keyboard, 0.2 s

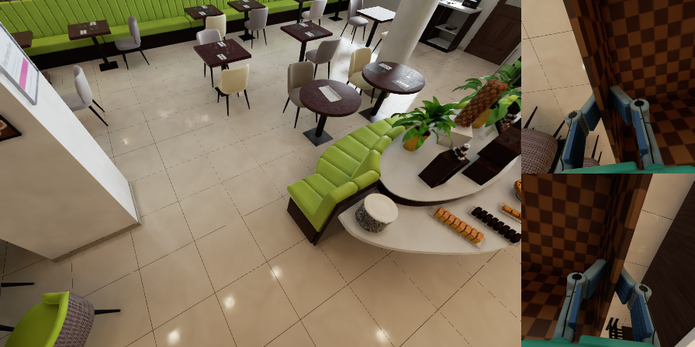R 29 1292 -566, 0 100 -1, 55 0 -83, 6. L -97 1293 -373, -1 100 0, 55 1 -83, 6. Base. Camera 2427, 1 79 61, 100 -2 0

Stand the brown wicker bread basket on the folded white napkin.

R> x5 L> x6 B 42 48 6.8
